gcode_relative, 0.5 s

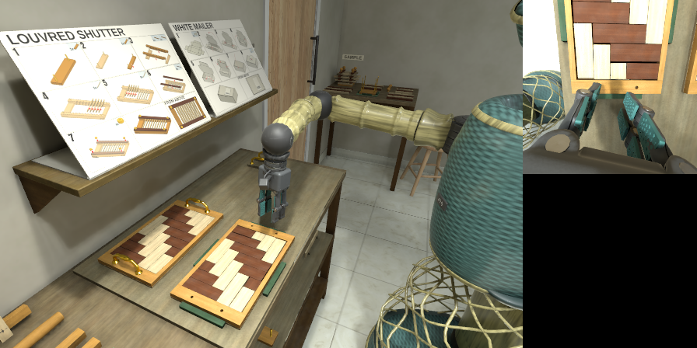R 683 32 95, 4 5 -100, 82 -58 1, 40. Camera 617 797 634, 11 -87 -47, -99 -13 0

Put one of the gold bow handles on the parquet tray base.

G91 G1 X23.4 Y-117.3 Z5.4 A3.2 B-2.7 C-19.7 S40.4
